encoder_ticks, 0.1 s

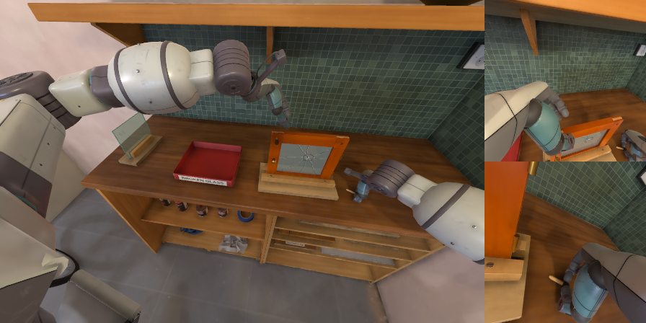R joints 68 52 -77 107 33 -75 77, 697 -251 2, 0 -1 -100, 95 -30 0, 3, tips 24 40 133, 28 71 135, 9 56 78. L joints 96 58 -79 126 58 -63 100, 637 93 317, 13 -56 -82, -97 -24 1, 40, tips 21 -28 153, 30 -88 154, 6 -88 154. Torso joints 562. Base. Head 22 43. Camera 113 31 605, 68 27 -69, 37 -93 0
2823,2640,1176,3261,2423,1199,2927,3,24,40,133,28,71,135,9,56,78,3136,2706,1146,3477,2707,1328,3190,40,21,-28,153,30,-88,154,6,-88,154,562,0,0,2048,2296,2541

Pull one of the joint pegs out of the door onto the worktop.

2823,2640,1176,3261,2423,1199,2927,6,24,37,133,28,75,136,9,56,79,3137,2706,1146,3477,2707,1328,3190,40,22,-27,153,30,-89,154,6,-89,154,562,0,0,2048,2296,2541
